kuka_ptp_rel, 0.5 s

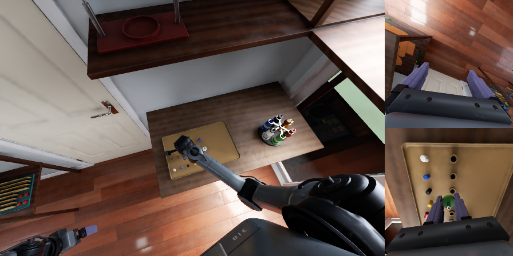R joints 2 -1 -22 85 4 -87 111, 416 -100 81, 0 0 -100, 100 -6 0, 27. L joints 11 85 -35 119 -71 -16 119, 301 438 252, 0 0 -100, 0 100 0, 94. Torso joints 772. Base. Head -31 66. Camera 211 -31 942, 35 -22 -91, -52 -85 0

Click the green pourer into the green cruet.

R: PTP_REL {A1 -11.61, A2 1.90, A3 14.78, A4 15.93, A5 0.02, A6 -3.99, A7 -7.54}
R: GRIP(0.4)
